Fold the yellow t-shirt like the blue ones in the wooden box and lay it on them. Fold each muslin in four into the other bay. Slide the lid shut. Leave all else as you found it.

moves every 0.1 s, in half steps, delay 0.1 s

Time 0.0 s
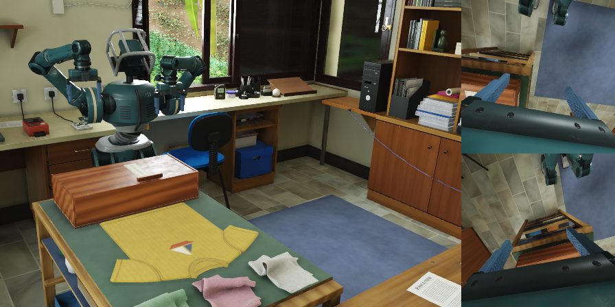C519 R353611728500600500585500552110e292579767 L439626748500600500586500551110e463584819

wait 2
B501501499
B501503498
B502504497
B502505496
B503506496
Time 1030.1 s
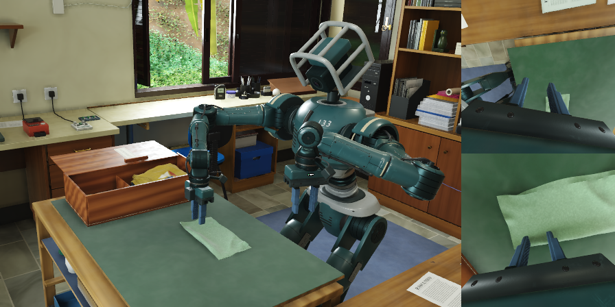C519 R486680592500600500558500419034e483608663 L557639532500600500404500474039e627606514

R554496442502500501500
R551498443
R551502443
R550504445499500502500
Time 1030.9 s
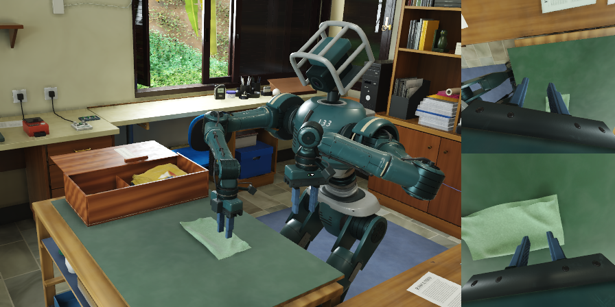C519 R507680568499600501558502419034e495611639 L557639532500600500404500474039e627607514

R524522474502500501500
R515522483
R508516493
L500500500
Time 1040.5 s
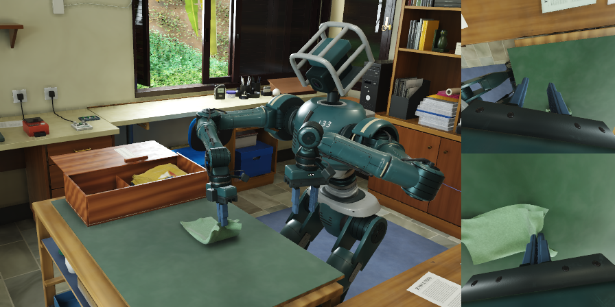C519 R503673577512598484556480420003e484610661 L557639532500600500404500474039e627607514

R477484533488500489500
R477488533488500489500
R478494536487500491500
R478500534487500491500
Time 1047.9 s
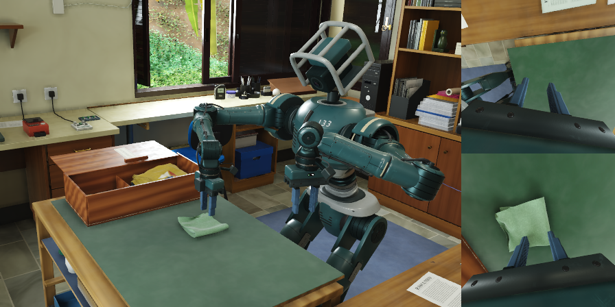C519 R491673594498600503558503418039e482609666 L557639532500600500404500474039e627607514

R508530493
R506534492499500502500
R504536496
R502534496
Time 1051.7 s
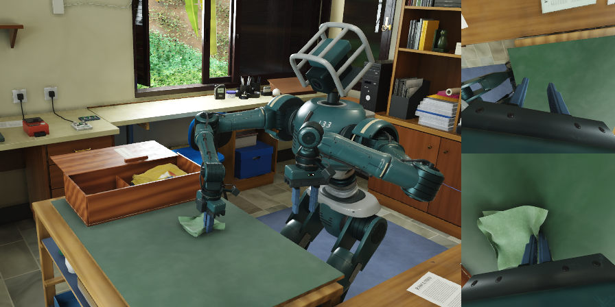C519 R491690595493599510557512419005e484616661 L557639532500600500404500474039e627608514

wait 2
R499500502498500499500
R499496502
R500492500498500499500
R498490499498500499495
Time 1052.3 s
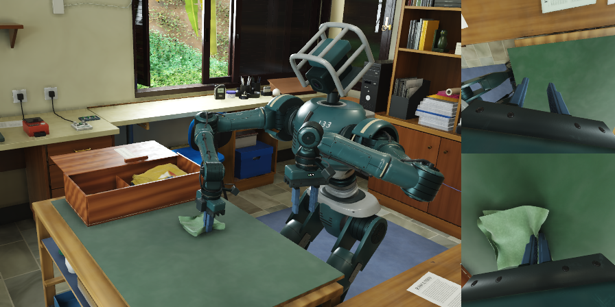C519 R491689595494599509557511419004e484616662 L557639532500600500404500474039e627608514

R497488501498500499500
R499488502498500499500
R500488500496500498500
R500490500
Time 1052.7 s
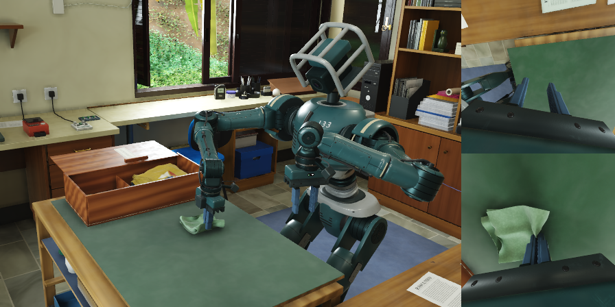C519 R490687595494600507557509419002e483615663 L557639532500600500404500474039e627608514

R500490500
R500488500499500497500
R499488502
R498488504
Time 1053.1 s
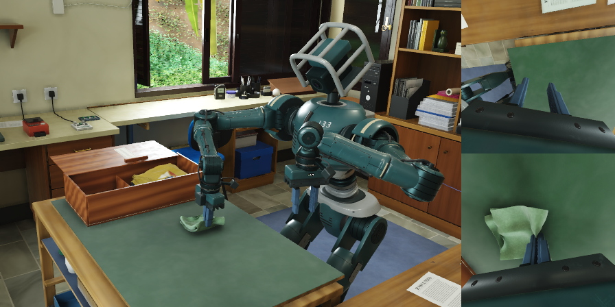C519 R490684595496600506558507419002e483613665 L557639532500600500404500474039e627608514

R499490502498500499500
R499490502
R499488502
R499488502
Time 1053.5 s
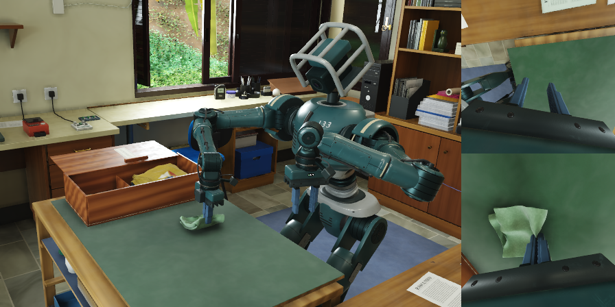C519 R490682596496600505558506418002e482612666 L557639532500600500404500474039e627608514

R497488501498500499500
R497490501
R498490504
R498490504
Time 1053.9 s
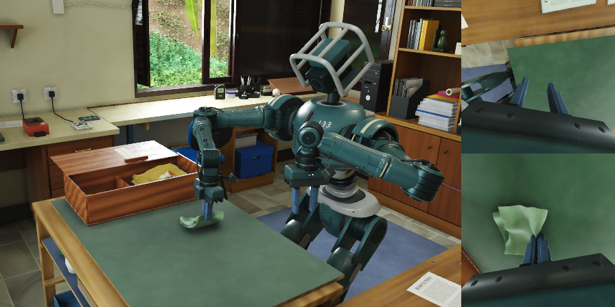C519 R490679596497600504558505418002e482611667 L557639532500600500404500474039e627608514

R499492502
hold
hold
R498492504
R495484506
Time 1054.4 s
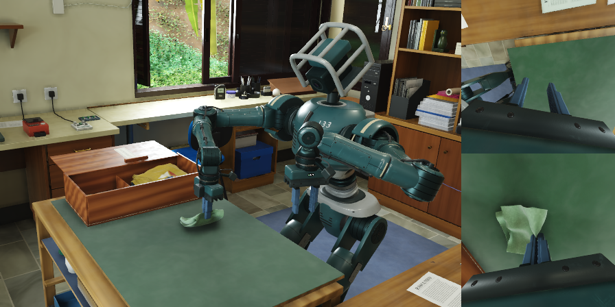C519 R489678596497600504558505418002e482611667 L557639532500600500404500474039e627608514

R493476510
R492472512e497482514
R488466514e497474519
R487462516
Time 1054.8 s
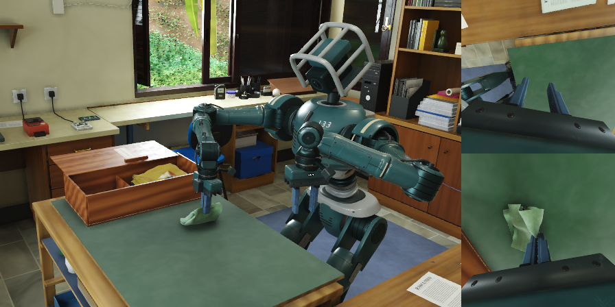C519 R488674598497600504558505418002e481608670 L557639532500600500404500474039e627607514

R486462515
R484462514
R484460514501498498500
R482462513502496501500
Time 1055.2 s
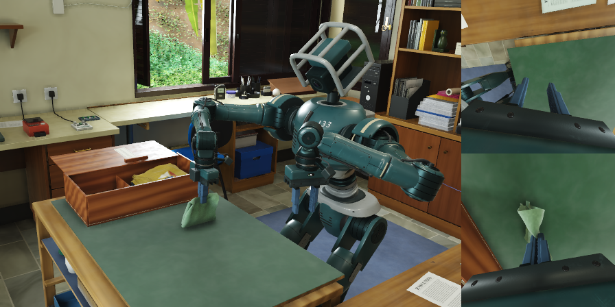C519 R485666601497600504558505418002e481604674 L557639532500600500404500474039e627607514

R479462510502494501500
R478462509502490501500
R478466509504488502500
R479470507503490504500
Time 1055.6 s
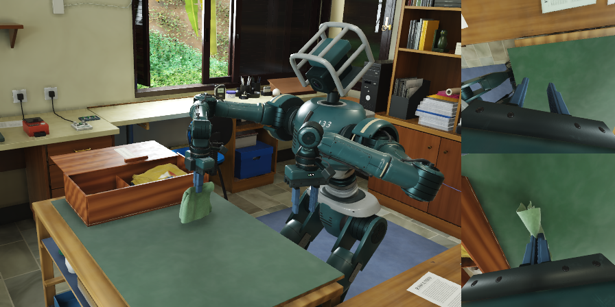C519 R480656604496600505563506422002e481600676 L557639532500600500404500474039e627607514

R485476504503492504500
R487482503502494501500
hold
hold
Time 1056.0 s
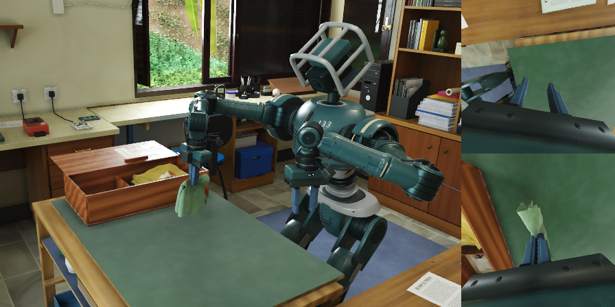C519 R477652605495600506567508426002e481598676 L557639532500600500404500474039e627607514

hold
hold
hold
hold
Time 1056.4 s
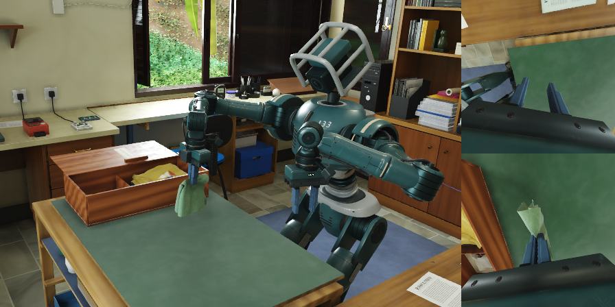C519 R477652605495600506567508426002e481598676 L557639532500600500404500474039e627607514

hold
hold
hold
hold
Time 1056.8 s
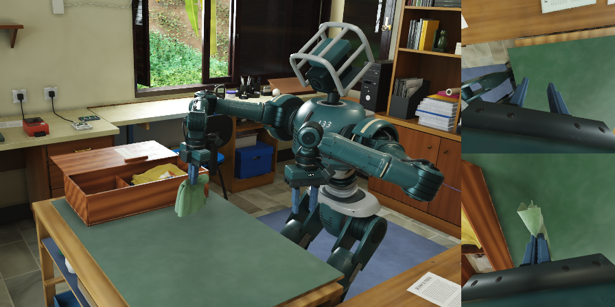C519 R477652605495600506567508426002e481598676 L557639532500600500404500474039e627607514

hold
hold
hold
hold
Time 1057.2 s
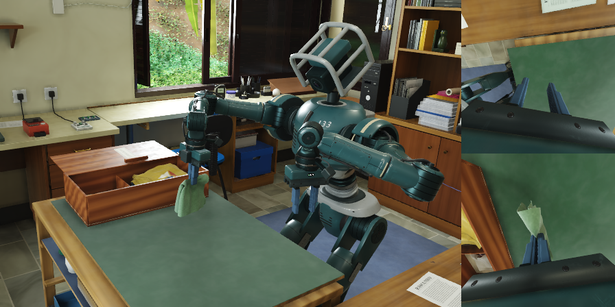C519 R477652605495600506567508426002e481598676 L557639532500600500404500474039e627607514

hold
R492490503501494503500
R482478504503490504500
R470468507506486505500
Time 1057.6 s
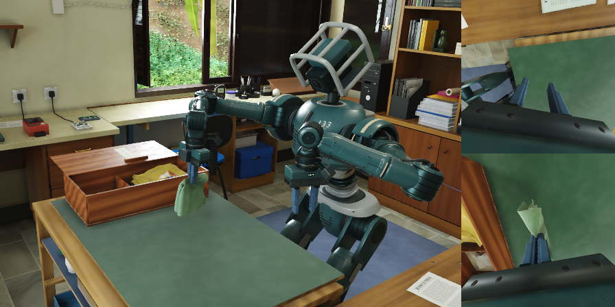C519 R475650605493600507569510429002e481597677 L557639532500600500404500474039e627607514

R462462508507480508500
R454456511508476511500
R449452512508474511500e507470499
R446454513509472513500
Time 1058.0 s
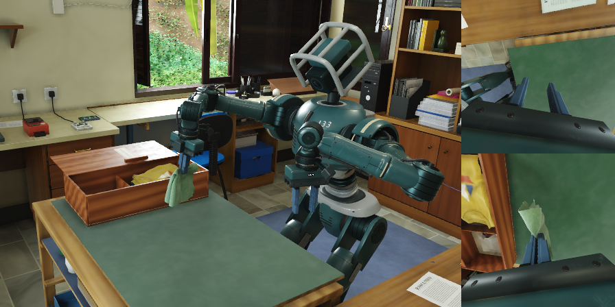C519 R465640608486598510579518442002e483593676 L557639532500600500404500474039e627607514

R445456515509470513500
R444456517509468513500
R444456517508468515500
R442462518507466517500
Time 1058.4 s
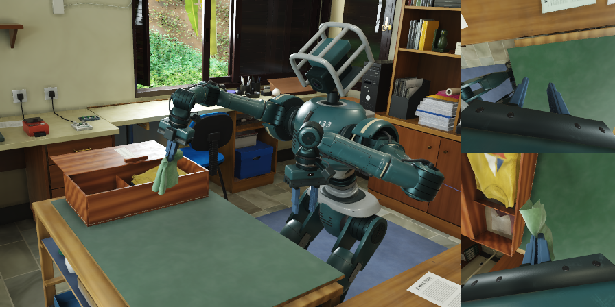C519 R453631611474596511588529463002e484588677 L557639532500600500404500474039e627607514

R442468518505466516500
R439478519504466515500
R437486518504468515500
R436492519503468517500
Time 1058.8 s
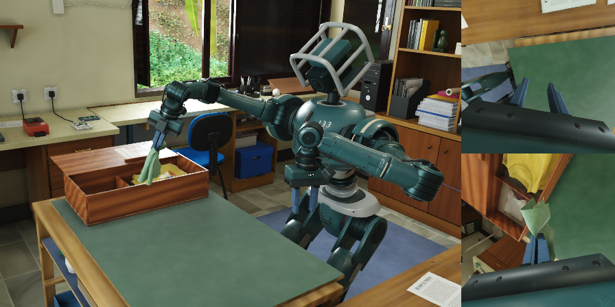C519 R440626615461592506591539487002e483588682 L557639532500600500404500474039e627607514

R436496521503466517500e497504537
R432500524501466516500e498506539
R429500525499468515500
R429500525499468515500
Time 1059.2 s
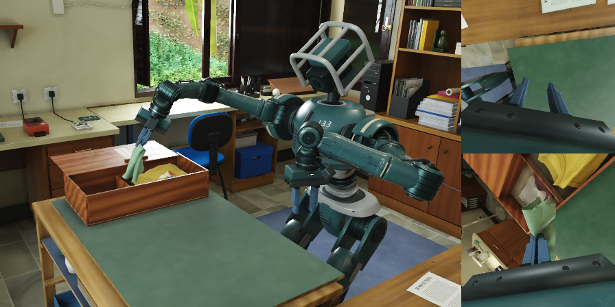C519 R426626620451587495586549509002e483589690 L557639532500600500404500474039e627607514

R430498523498468517500
R430498523496470516500
R431498521497472514500
R434500520495472513500
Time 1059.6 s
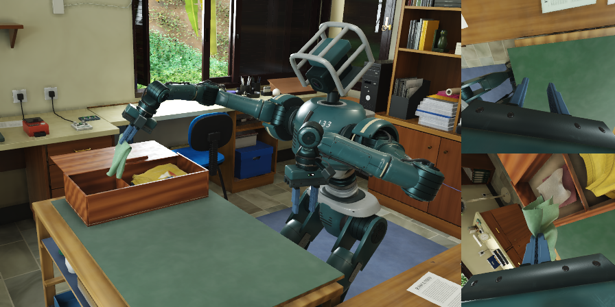C519 R412626624445582483578558524002e482593695 L557639532500600500404500474039e627607514

R435504519495474513500
R433512518495476513500
R431522517495476513500
R435532514495478511500
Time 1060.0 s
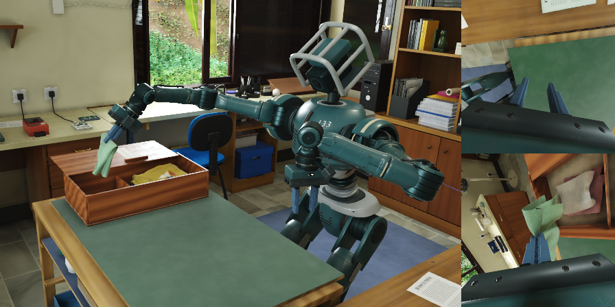C519 R396628628442575467565566537002e481599697 L557639532500600500404500474039e627607514

R441538511495482509500
R453544505495488509500
R462548501496494507500
R473552500e497520479
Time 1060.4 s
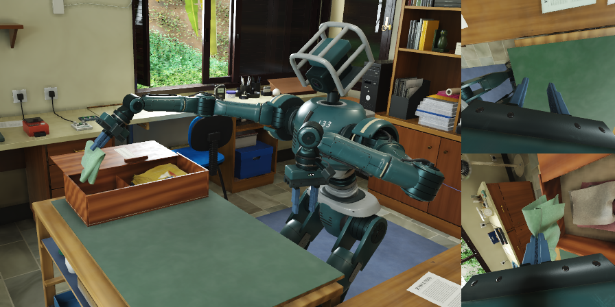C519 R385638629442570459557571541002e480606692 L557639532500600500404500474039e627607514

R481554497499500502500
R490544497499500502500
R494534499
R497518501
